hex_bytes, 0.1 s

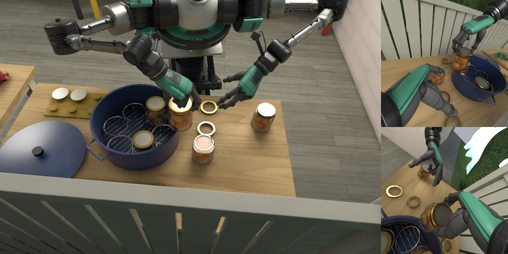R -19 611 538, -1 100 -1, 98 0 -19, 66, tips 16 6 125, 24 87 126, 6 87 125, -10 43 56, -22 42 51. L 128 658 635, -72 68 17, 21 -1 98, 96, tips 15 12 123, 24 -106 124, 6 -106 125, -10 -41 66, -21 -39 60. Base. Camera 854, 2 81 59, 100 -2 0

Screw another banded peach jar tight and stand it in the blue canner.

8D27D87FF7FA7F963177F7FF7BF81A80382580D80682680D80080080080080080088E79D8C68238797D5000800800800800800800800800800800800800800800800800800800
